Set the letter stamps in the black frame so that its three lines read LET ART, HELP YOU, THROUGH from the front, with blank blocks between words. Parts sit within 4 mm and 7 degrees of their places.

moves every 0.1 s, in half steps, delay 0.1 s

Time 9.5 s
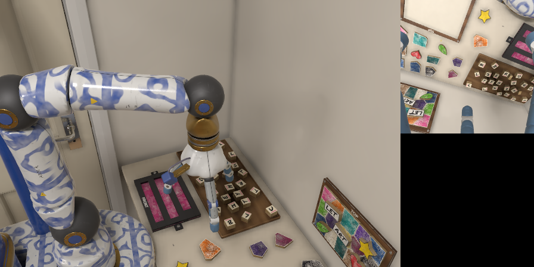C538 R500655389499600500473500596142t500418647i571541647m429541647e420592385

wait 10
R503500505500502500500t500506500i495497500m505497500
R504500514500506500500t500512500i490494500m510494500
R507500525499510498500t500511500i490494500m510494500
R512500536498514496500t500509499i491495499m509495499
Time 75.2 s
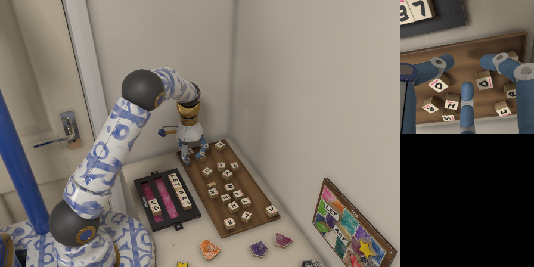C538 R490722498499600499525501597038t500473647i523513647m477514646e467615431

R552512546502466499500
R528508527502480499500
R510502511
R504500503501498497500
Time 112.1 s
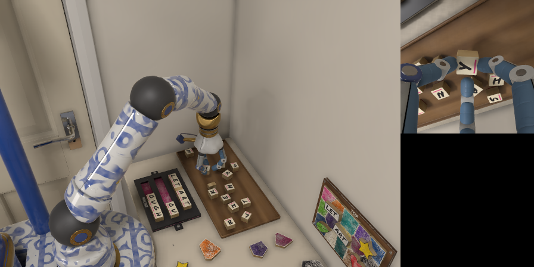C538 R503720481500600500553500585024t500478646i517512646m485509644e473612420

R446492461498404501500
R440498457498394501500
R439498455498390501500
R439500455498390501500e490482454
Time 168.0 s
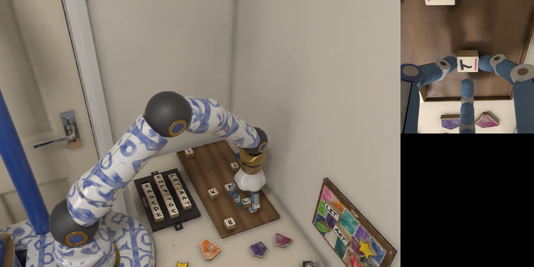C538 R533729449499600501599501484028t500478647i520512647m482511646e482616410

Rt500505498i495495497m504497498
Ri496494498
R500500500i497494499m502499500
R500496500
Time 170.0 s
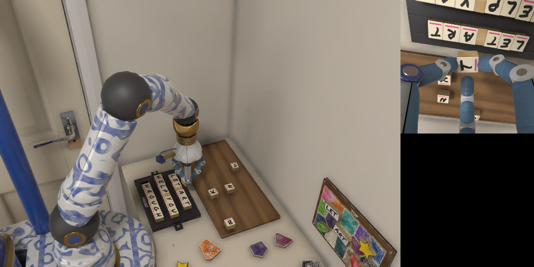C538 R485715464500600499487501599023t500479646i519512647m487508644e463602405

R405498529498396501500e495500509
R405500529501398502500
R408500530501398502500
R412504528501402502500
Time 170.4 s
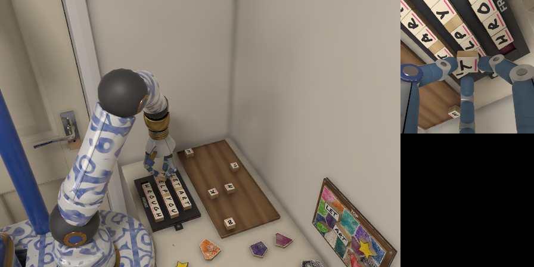C538 R465715470501600499421502561023t500479646i519512647m487508644e462601407

R425516524501416502500
R444526517501438502500
R467536511501464502500
R485540505500484500500
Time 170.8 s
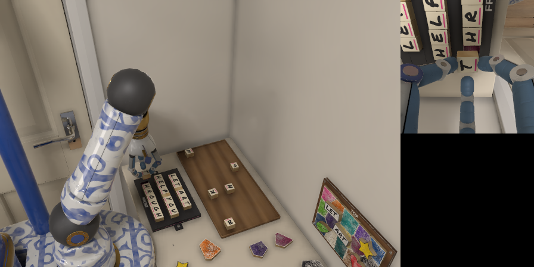C538 R450719475501600500400501510023t500479646i519512647m487508644e464604413

R495534503
R500522500
R499510498
hold
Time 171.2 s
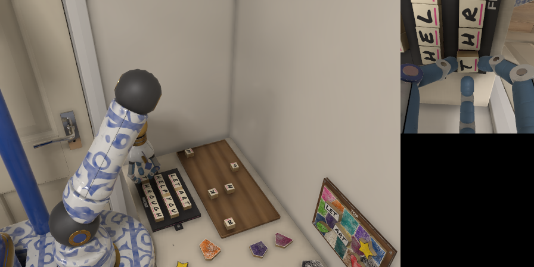C538 R449725475501600500400501506023t500479646i519512647m487508644e467608418

R502498499500500500500
hold
R500500500
R500500500500502500500
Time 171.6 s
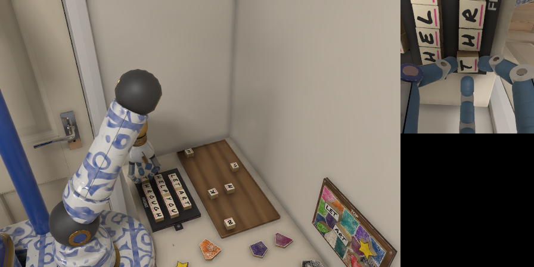C538 R449725475501600500400501506023t500479646i519512647m487508644e467608418

R504500498499508503500
R505504497498514505500
R503510496
R500512500
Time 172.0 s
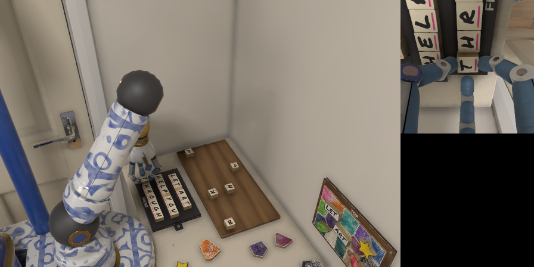C538 R450726475499600499401499512023t500479646i519512647m487508644e468608418

R500510500
R500506500t500503499i497496498
Rt500501500i499499500
R500502500t500499500i501500500m499500500
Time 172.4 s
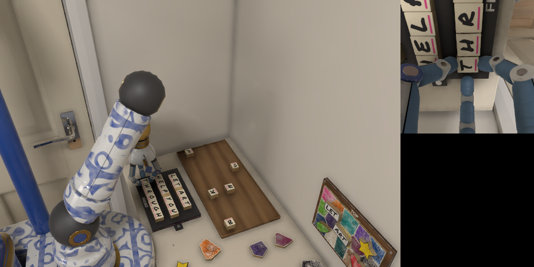C538 R450728475499600499401499513023t500479646i519512647m487508644e469609419

Rt500498500i501501500m498501500
Rt500498500i502501500
Rt500497500i502501500m497502500
Ri502501500
R500492500i501500500m496503502
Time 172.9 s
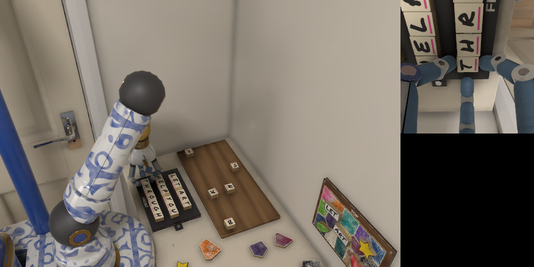C538 R450728475499600499401499512028t500476647i521513647m485509644e469609419

R497472499m495503502
R498446496
R507416490m497502501
R517396485t500497500i503501500m495503501e470462426
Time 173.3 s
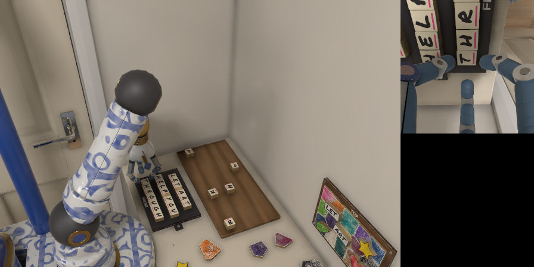C538 R449722475499600499401499513034t500475647i522513647m480512646e466606416

R532390474t500491500i507504499m491505500e464462418
R544402462t500486500i512507499m487507500e458468420
R550434457t500488500i511506500m489506500
R555464452
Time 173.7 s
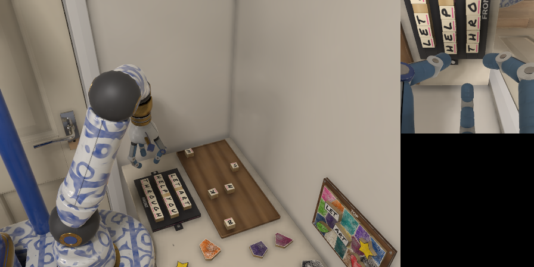C538 R456700469499600499401499513050t500466647i528516647m472516646e458598399

R559484451
R557496451
R552500456
R544500462
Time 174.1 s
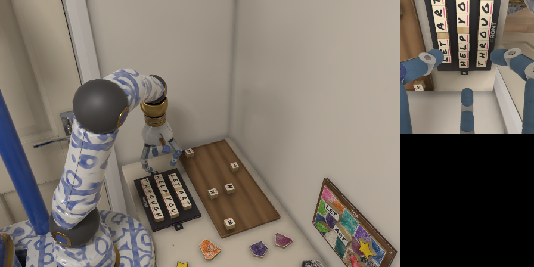C538 R468696459498600499401499512065t500459647i535520647m465520647e456597388

R529500473
R517500485
R508500494
R503500496500500500500
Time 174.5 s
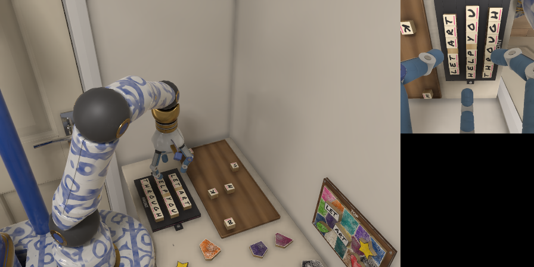C538 R475696454498600499401498513065t500459647i535520647m465520647e457598383

R500500500
hold
hold
hold
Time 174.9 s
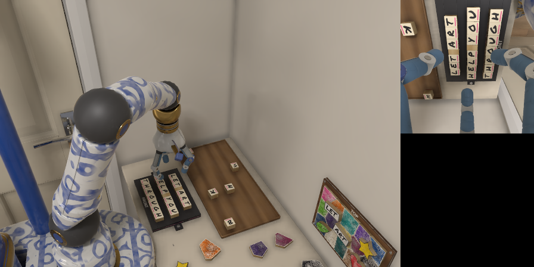C538 R475696453498600499401498513065t500459647i535520647m465520647e457598383

hold
hold
hold
hold
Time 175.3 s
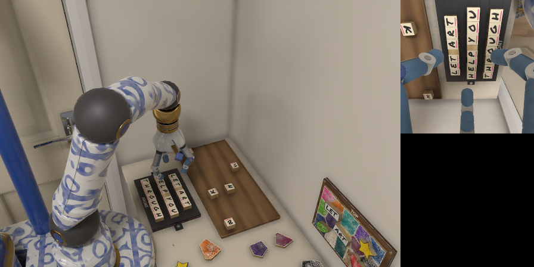C538 R475696453498600499401498513065t500459647i535520647m465520647e457598383

hold
hold
hold
